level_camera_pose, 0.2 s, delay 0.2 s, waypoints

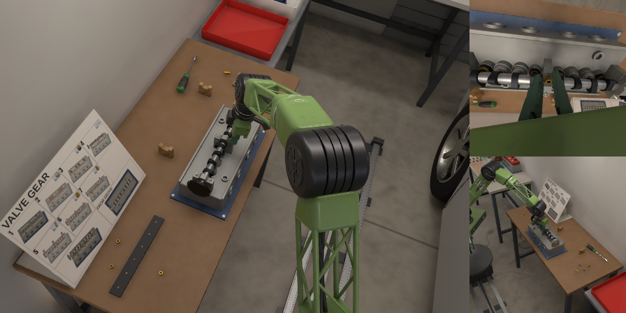R 106 1058 827, -14 99 0, -1 0 -100, 18. Base. Camera 1205, 9 81 58, 99 -11 0
R527765457486599500499500400018 B500500500

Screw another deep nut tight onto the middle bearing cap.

R527763457486599500501500400017
